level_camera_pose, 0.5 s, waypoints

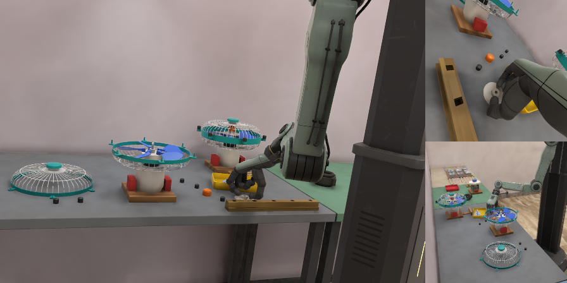R 161 461 1437, 0 100 -1, -86 0 51, 16, tips 22 31 129, 23 81 131, 7 52 89, -14 48 80. Base. Camera 466, 2 20 98, 99 -12 0
R540615609500600499414500551016t500500500i500500500m500500500r500500500 B500500500

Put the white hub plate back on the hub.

R540616609500600500414500551007t500505500i501489500
